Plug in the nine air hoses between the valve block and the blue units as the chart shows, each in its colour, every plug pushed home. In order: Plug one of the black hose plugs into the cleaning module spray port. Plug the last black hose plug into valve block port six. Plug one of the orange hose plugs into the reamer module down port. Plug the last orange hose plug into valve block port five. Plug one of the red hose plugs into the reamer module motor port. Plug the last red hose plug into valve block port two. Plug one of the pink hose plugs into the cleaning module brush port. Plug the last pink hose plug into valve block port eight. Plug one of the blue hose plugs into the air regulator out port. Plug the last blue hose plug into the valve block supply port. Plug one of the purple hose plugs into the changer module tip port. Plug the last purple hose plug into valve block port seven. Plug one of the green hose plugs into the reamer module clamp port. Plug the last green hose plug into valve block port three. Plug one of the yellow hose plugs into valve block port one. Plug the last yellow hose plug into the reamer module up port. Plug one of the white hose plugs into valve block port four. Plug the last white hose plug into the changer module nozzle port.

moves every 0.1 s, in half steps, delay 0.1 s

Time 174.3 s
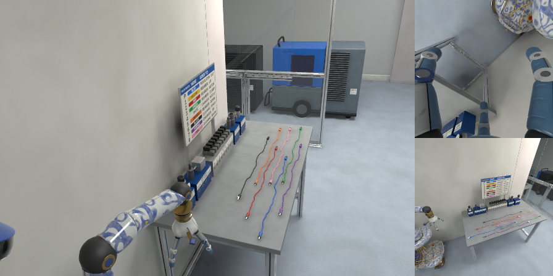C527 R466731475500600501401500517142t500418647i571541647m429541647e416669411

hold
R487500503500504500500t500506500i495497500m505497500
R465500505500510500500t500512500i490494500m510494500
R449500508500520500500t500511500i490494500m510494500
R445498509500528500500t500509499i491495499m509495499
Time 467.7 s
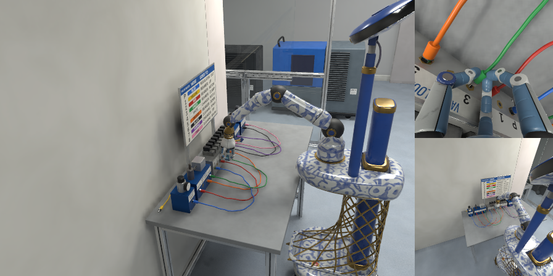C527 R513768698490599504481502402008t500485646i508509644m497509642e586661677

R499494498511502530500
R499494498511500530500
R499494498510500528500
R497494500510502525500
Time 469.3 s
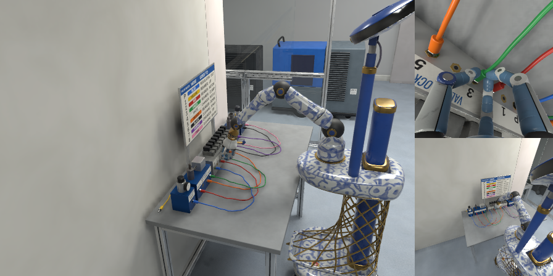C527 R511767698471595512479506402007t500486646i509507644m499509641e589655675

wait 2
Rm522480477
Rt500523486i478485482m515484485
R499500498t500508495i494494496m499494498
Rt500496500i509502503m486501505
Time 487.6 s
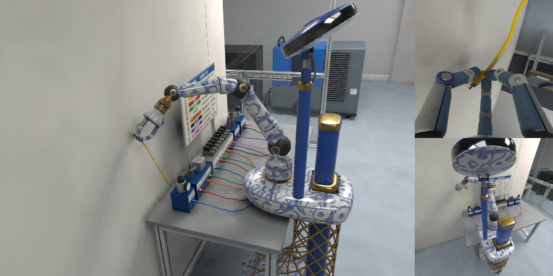C527 R411662583431559457553500415007t500484646i507508644m496507642e534633628

R500422500488514523500
R500426500488514520500
R498428501491512518500
R500434500493510516500
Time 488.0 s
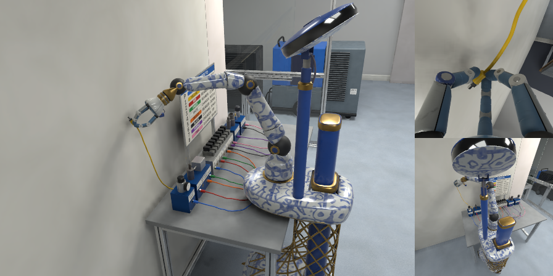C527 R411645584419544461543500410007t500484646i507508644m496507642e540629625

R502440499493510516500
R502442499494508515500
R502448499494506512500
R502452499494506512500
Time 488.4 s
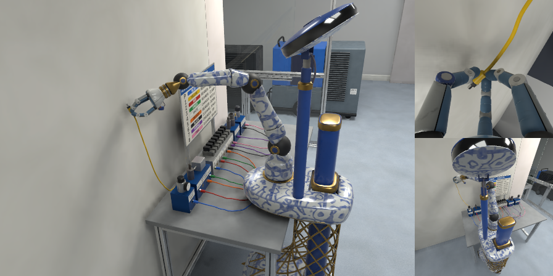C527 R411632583413533464538500407007t500484646i507508644m496507642e544627623

R503456500496506511500
R503462500498506510500
R502466499496504508500
R502470499498504507500
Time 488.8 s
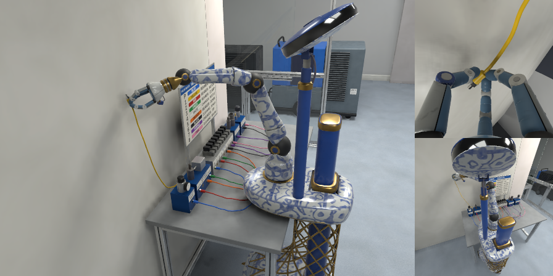C527 R411623583409526467534500406007t500484646i507508644m496507642e545626621

R502472499498504507500
R503474500498502507500
R503476500498502504500
R503478500498502504500
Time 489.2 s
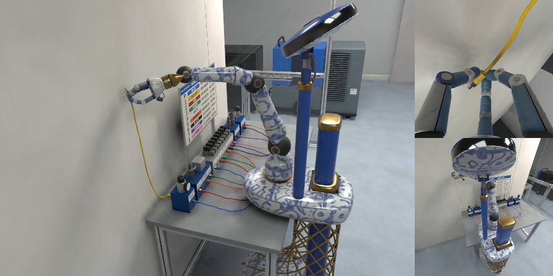C527 R412617583407521468532500405007t500484646i507508644m496507642e546626619

R500480497498502504500
R502482499498502504500
R500482500498502504500
R501484502
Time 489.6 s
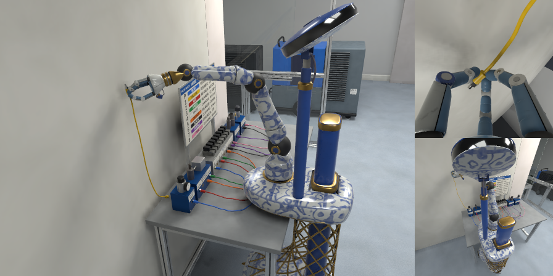C527 R412613583406518470531499405007t500484646i507508644m496507642e546625619

R502484499500502503500
R502484499498502504500
R502484499498502504500
R501490502
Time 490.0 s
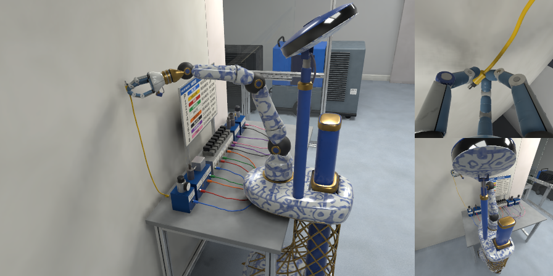C527 R412610583406516471530499404007t500484646i507508644m496507642e547625618

hold
hold
hold
hold
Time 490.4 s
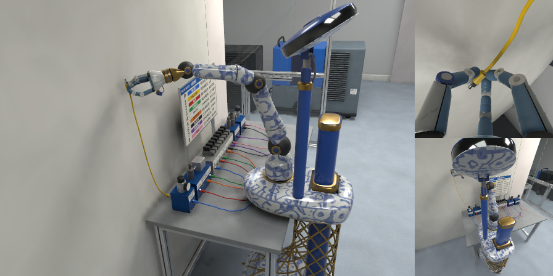C527 R412609583405515471529499404007t500484646i507508644m496507642e547625618

R500496500
R500492500
R500490500
R500490500
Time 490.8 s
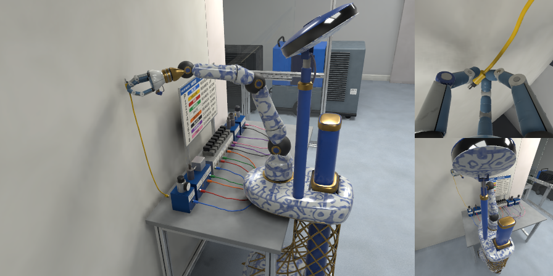C527 R412608583405515471529499404007t500484646i507508644m496507642e546625617

R500490500
R500490500
R500490500
R500488500
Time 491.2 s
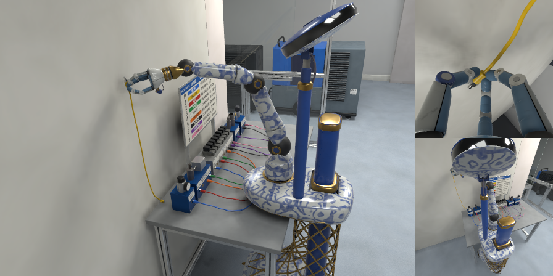C527 R412606583405515471529499404007t500484646i507508644m496507642e545626617

R500488500
R501490502
R501490502
R500490500
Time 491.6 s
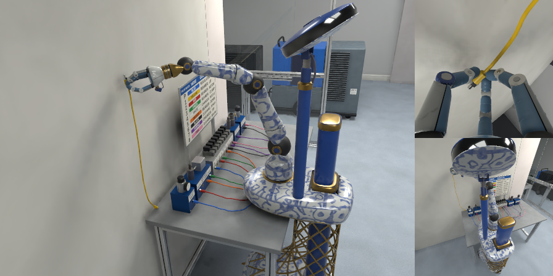C527 R412604583405515471529499404007t500484646i507508644m496507642e545626617

R500488500
R502486499
R517480486502498499500
R533474473502496499500
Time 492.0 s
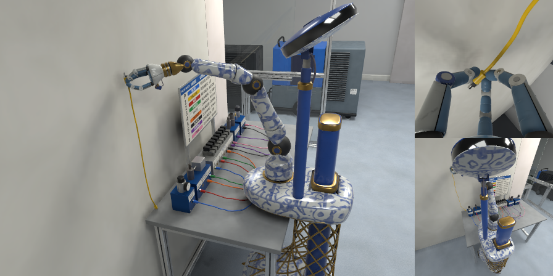C527 R413601583406515471529499404007t500484646i507508644m496507642e544626616

R549474462502496499500
R557476456502494496500
R559480452502494496500
R557482453502492496500t500526485i475482478m520483482
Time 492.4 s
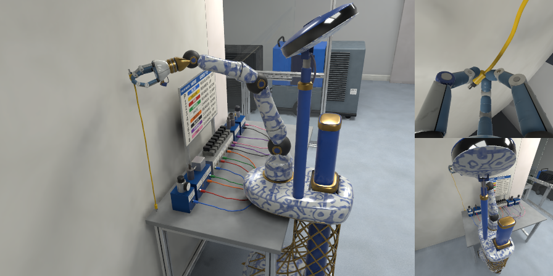C527 R423596574407517468533500406007t500484646i507508644m496507642e551623613

R559484455502492496500t500525485i476483479m519484483
R559486455502494496500t500526485i475482478m520483482
R559486452502494496500t500528482i472481474m523482478
R559486452502492496500t500531479i470479470m525480474
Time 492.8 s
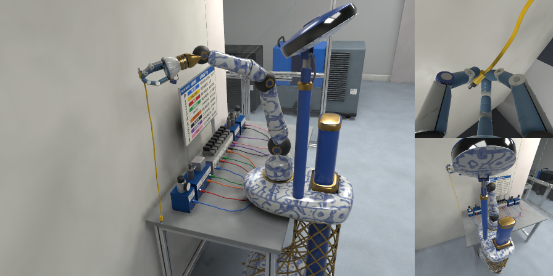C527 R436593564409520464537500407007t500484646i507508644m496507642e560621610

R560488454502492496500
R559488455502494496500
R559488452502494496500
R557488453502492496500
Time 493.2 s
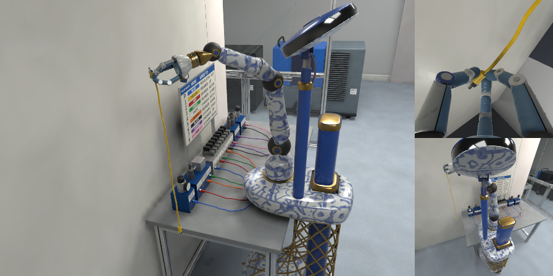C527 R448591554411523460542500409007t500485646i507508644m496507642e567620606

R557488453502492496500t500526484i475482477m521483481
R559488455502494496500t500525485i476482479m520483482
R552490460502494496500t500523487i479484482m517485485
R542492466
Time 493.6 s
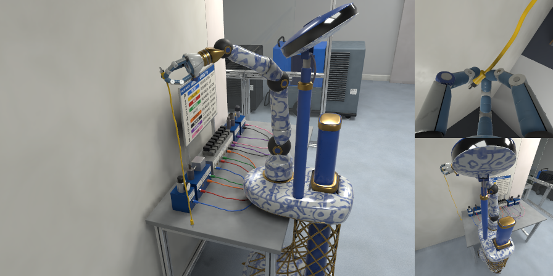C527 R460589544414526456546500411007t500484646i507508644m496507642e572620604

R523496481
R508498494500498500500
hold
hold
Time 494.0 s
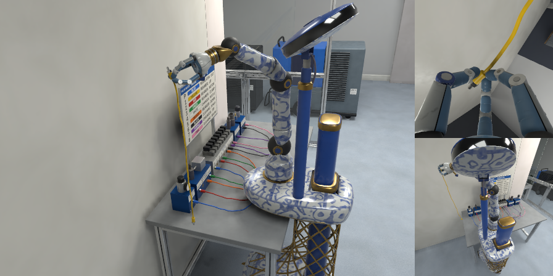C527 R465588540415526454548500412007t500484646i507508644m496507642e573620604

hold
hold
hold
B498498500
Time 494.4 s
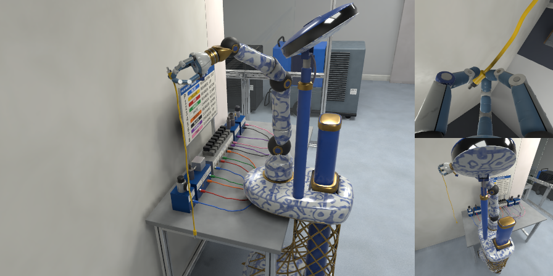C527 R465588540415526454548500412007t500484646i507508644m496507642e573620604

B493493500
B487488500
B482483500
B477478500
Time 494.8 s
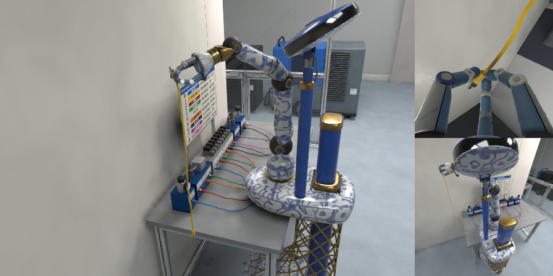C527 R469588542415526454548500412007t500484646i507508644m496507642e579620606

Rt500526485i475482479m520483482 B474474500
Rt500528482i472481474m523482478 B470470500
Rt500531479i470479470m525480474 B466467500
B464465500
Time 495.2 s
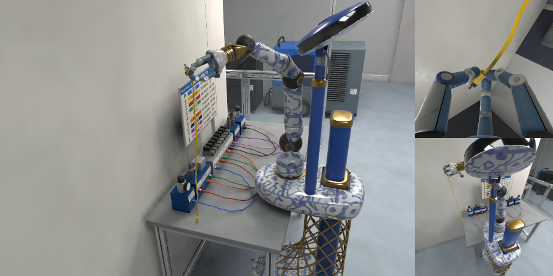C527 R484588549415526454548500412007t500484646i507508644m496507642e595620613

B462463500
B461462500
B461462500
B462463500
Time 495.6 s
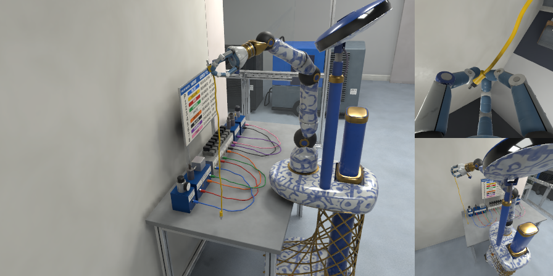C527 R506588557415526454548500412007t500485646i507507644m496507642e616620622

B462463500
B465466500
B468469500
Rt500529482i472480474m523481478 B471472500
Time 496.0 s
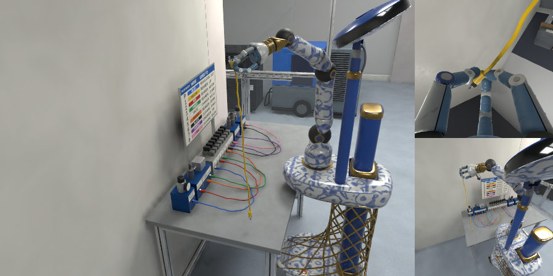C527 R526588566415526454548500412007t500485646i507507644m496507642e635620630

Rt500526484i475482478m520483481 B475476500
Rt500523487i479484482m517485485 B480480500
B485485500
B490491500
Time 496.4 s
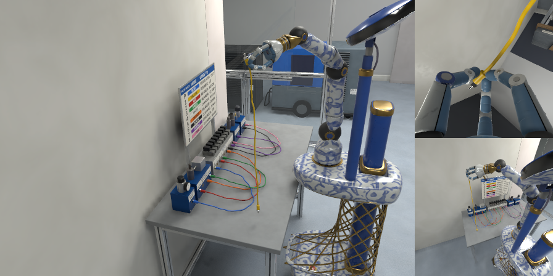C527 R538588571415526454548500412007t500484646i507508644m496507642e647620634

hold
hold
hold
hold
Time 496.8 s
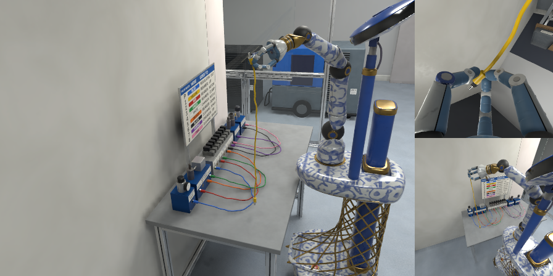C527 R540588571415526454548500412007t500484646i507507644m496507642e648620635

hold
hold
hold
hold
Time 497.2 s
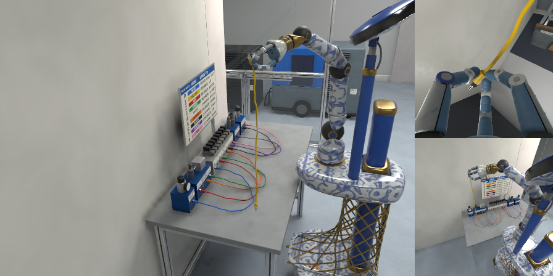C527 R540588571415526454548500412007t500484646i507507644m496507642e648620635

hold
R500522500502502496500
R501544502504502492500
R503548500504502492500
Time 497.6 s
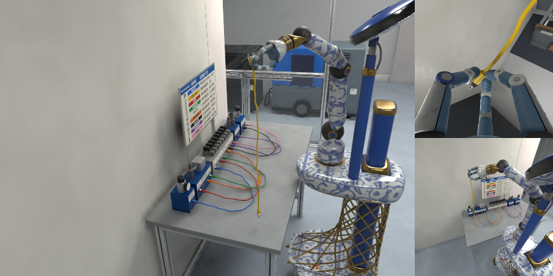C527 R540591571415528455547500412007t500484646i507507644m496507642e650620634

R504540499503502495500t500526485i475483479m520483482
R502532499503502495500t500529482i473481474m523482478
R500524500503502495500t500526485i475482479m520483482
R500520503t500523487i479484482m517485485
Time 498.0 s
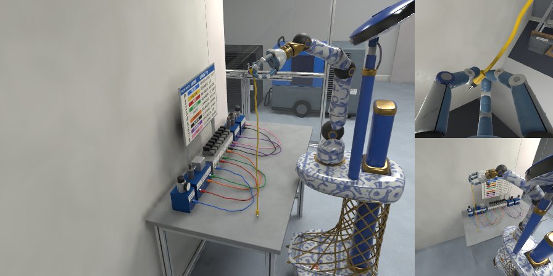C527 R540599571416533457546500411007t500484646i507508644m496507642e653620634

R501518502502502496500
R501518502502502496500
R498516501502502496500
R500516503502502496500
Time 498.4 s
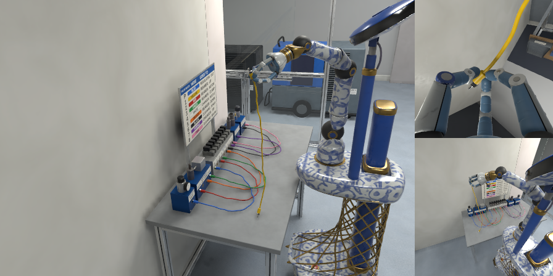C527 R540603572416535458545500411007t500484646i507507644m496507642e654620633

R501516502502502496500
R501516502502502496500
R501518504502502496500
R499526508503502495500
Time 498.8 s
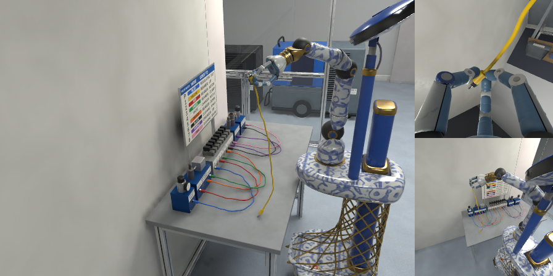C527 R540607572417538460543500410007t500484646i507507644m496507642e655621633

R500536513505504491500
R497556525507508484500
R494574541511514476500
R491580556512518470500t500524486i477483481m518484484
